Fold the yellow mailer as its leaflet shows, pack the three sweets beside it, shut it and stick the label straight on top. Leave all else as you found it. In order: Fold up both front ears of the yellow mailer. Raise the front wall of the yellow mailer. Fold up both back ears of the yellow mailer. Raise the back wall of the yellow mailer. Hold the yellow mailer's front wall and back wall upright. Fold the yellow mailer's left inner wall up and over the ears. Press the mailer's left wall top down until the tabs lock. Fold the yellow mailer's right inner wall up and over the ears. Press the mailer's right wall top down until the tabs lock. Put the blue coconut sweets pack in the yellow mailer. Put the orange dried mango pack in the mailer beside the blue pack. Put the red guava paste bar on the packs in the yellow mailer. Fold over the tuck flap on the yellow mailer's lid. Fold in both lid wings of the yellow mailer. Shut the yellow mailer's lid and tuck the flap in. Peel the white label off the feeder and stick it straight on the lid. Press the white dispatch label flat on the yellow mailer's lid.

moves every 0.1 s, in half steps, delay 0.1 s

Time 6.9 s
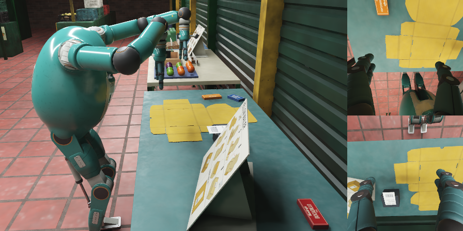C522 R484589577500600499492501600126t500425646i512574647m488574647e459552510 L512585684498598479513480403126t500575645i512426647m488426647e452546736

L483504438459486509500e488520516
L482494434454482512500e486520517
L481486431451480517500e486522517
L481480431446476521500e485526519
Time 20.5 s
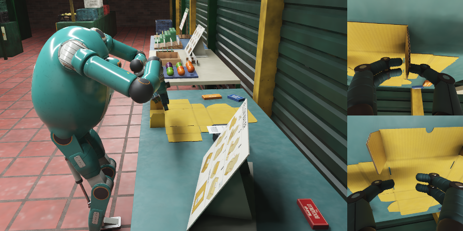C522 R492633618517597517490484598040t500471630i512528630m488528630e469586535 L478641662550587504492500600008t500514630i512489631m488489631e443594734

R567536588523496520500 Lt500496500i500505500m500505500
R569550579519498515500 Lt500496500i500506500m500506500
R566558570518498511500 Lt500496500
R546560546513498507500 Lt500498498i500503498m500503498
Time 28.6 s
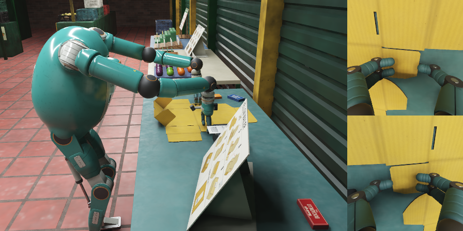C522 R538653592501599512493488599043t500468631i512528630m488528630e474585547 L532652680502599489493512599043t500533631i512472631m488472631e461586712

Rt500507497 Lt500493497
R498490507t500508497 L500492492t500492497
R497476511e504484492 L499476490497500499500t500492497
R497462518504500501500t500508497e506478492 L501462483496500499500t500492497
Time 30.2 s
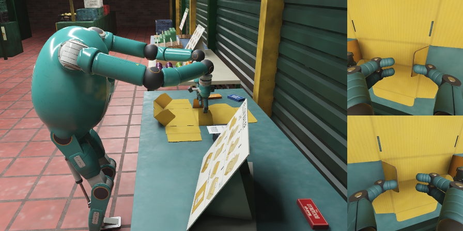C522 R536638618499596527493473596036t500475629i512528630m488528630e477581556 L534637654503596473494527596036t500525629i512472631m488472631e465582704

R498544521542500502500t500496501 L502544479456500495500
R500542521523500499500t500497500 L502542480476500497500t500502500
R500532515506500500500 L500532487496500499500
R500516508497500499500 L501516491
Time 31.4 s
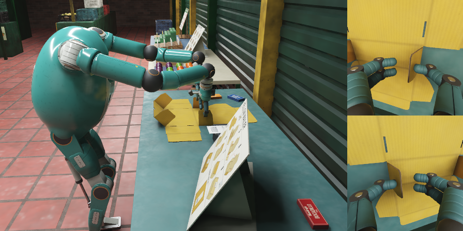C522 R536640609497599513493486599027t500478628i512522629m488522629e478578559 L533640662499599487493513599030t500524629i512478631m488477631e467579702

Rt500499503i500498502m500498502 L498504521518500505500t500498500
R499500496496500499500t500493505 Lt500497500
Rt500499503i500498502m500498502 Lt500496500
Rt500498502i500502502m500502502 Lt500498499i500503499m500503499
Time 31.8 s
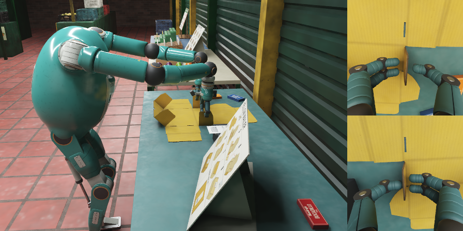C522 R536641604495600500493499600016t500483627i512516629m488516629e478577561 L532641667495600500493500600024t500522630i512482630m488481631e468578699

R500502500 Lt500498500i500501500m500501500
Lt500498499i500502499m500502499
R498486501t500492501i500508501m500508501 Lt500499500i500499500m500499500
R497458503501500497500t500490501i500510500m500510500 L502500499
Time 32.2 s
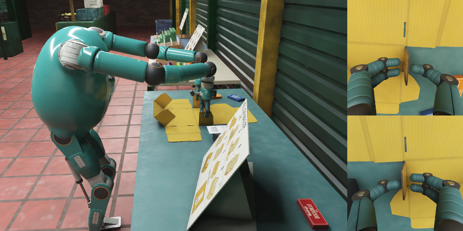C522 R536641604495600500493500600020t500481629i512518631m488518631e479576561 L532641667495600499493500600019t500519629i512483630m488483630e468578699

R484448522506500494500t500491500 Lt500496501i500504501m500504501
R462464545515500489500
R441490566522500485500t500498500 Lt500495500i500505500m500505500
R428504579526498483500m500501500 L500502500t500496500i500505500m500505500
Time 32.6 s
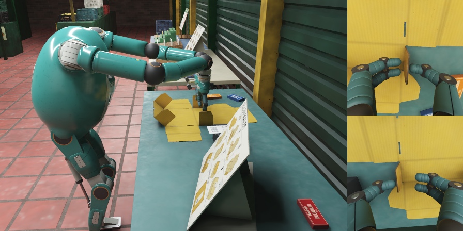C522 R531632611502600507493493599039t500471629i512527631m488527631e477577552 L533641667495600499493500600012t500515630i512486631m488486631e468578699

R421516583526498490500 Lt500496500i500505500m500505500
R420530579524500497500 Lt500497500i500505500m500505500
R420542573522500504500 Lt500496500i500505500m500505500
R420552567519498509500 Lt500496500i500505500m500505500
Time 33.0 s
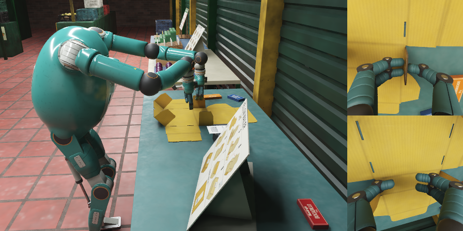C522 R514637629509596525491476597040t500471630i512528631m488528631e473588549 L533641667495600499493500600003t500511630i512492631m488492631e468578699

R436556551516498510500 Lt500498498i500502499m500502499
R461558531509498508500 Lt500492493i500507495m500507495
R481554514e489524504 Lt500486488i500512491m500512491
R493546504503500501500 Lt500484488i500513491m500513491
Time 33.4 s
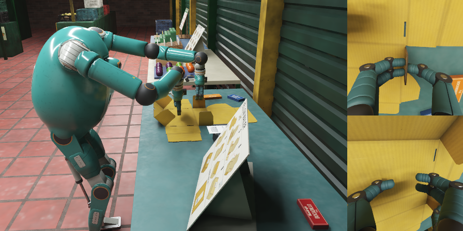C522 R503649638503594534492467594040t500471630i512528631m488528631e469597551 L533641667495600499493500600000t500509629i512494630m488494630e468578699

R500530500 Lt500484489i500514492m500513492
R499522498
Li500514491m500514492
hold
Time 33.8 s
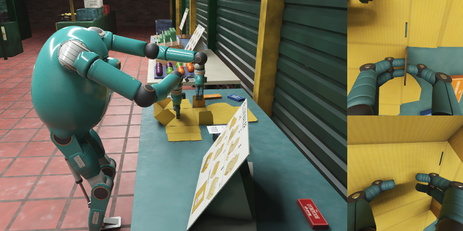C522 R503652639503594533492467594038t500472628i512528631m488528631e469597552 L532641667495600499493500600000t500509629i512494630m488494630e468578699

hold
Rt500498502 L494496500502500487500
L485494500504500472500e476510579
L482492502503500463500
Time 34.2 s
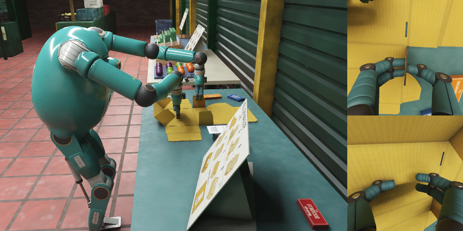C522 R503652639503595532492468594038t500472628i512528631m488528631e470597552 L532641667499600500493500600000t500509629i512494630m488494630e467579702

Rt500497503 L475494501503500455500
L470494499503500449500
L462498499503500449500
L457502497502500453500
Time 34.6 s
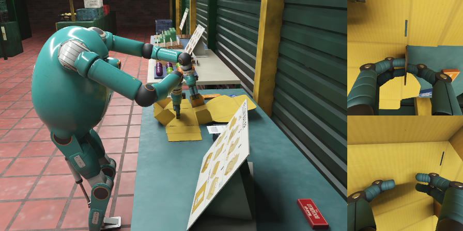C522 R502652639503595532492468594038t500472629i512528631m488528631e470597552 L527639667535594503493499600000t500509629i512494630m488494631e457583723

L451510496
Rt500497502 L448518495499502498500
L450530495498502520500
Rt500496503 L451542496499500536500
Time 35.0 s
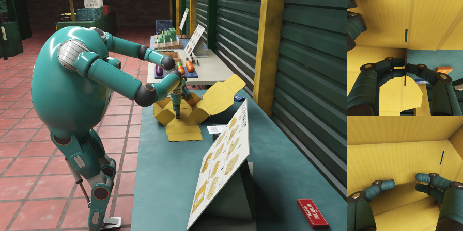C522 R502652639503595532492468594038t500472629i512528631m488528631e469596552 L520639666550586503493500600000t500509629i512494631m488494630e452586728

L459550496498500542500
L468554497497502543500
Rt500496502 L480542498497502530500t500485490i500515488
hold
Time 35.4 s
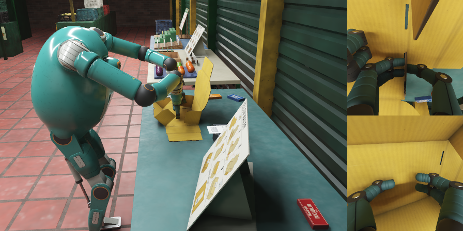C522 R502652639504595532491468594037t500472630i512528631m488526630e469597552 L510647666524597501493501600000t500509628i512494632m488494630e453587726

Rm500503500 L497514497
Rt500495502
Rm500504501
Rm500505501 L499514496
R502514499 L499518496
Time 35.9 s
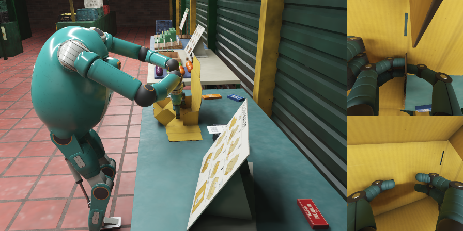C522 R502652639504595533491468594037t500472629i512528631m488525630e469597552 L510648666522598501493501600000t500509628i512494632m488494629e453587726

R501476497505498503500t500494502m500505501 Li500516487
R502430493503498501500m500506501
R506400471499498498500t500499500 Lt500484489i500514489
R506410439494500495500t500503499m500501500
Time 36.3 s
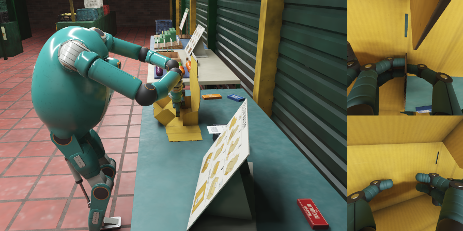C522 R502645638503594533491467594044t500467631i512528631m488529631e471594550 L510649666522598501493501600000t500509628i512494632m488494629e453588726

R509432414496508495500t500504499m500498500
R513450400501516496500t500503499m500497500
R516472388513528494500 L498512501
R517488386524538495500
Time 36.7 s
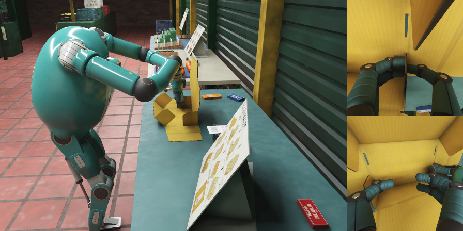C522 R504629621509595531495469595041t500470630i512528631m488529631e470586536 L510649666522598501493501600000t500509628i512494632m488494629e453588725

R517500392527542500500
R515506407527542506500
R512512429527540519500
R509516449528538529500
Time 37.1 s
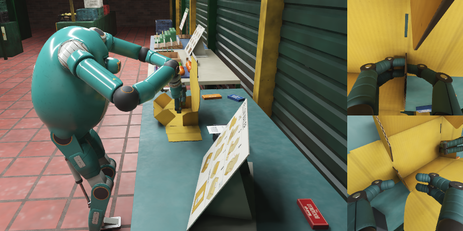C522 R508628597521587545525451583040t500471630i512528631m488528631e451588510 L510649666522598501493501600000t500509628i512494632m488494629e453588725

R508520470529534539500
R503524484527532548500
R502524493529532552500
R503526495529532552500
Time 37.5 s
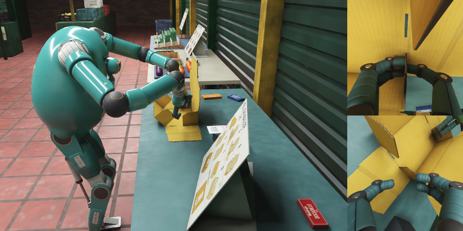C522 R508631592508581559560449561040t500471630i512528631m488528631e447592509 L510649666522598501493501600000t500509628i512494632m488494629e453588725

R501528496528530550500
R501528496528530550500
R500526494529532552500e490526509
R500526494529532552500
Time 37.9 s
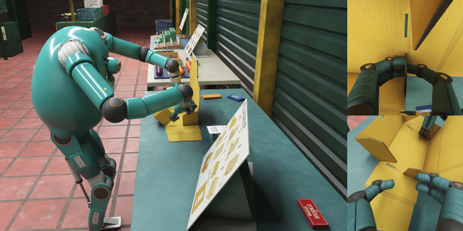C522 R508636591496567574588467535040t500471630i512528631m488528631e445598511 L510649666522598501493501600000t500509628i512494632m488494629e453588725

R500528494529532552500
R498528494528530550500
R499518496518518532500
R499508498506506513500
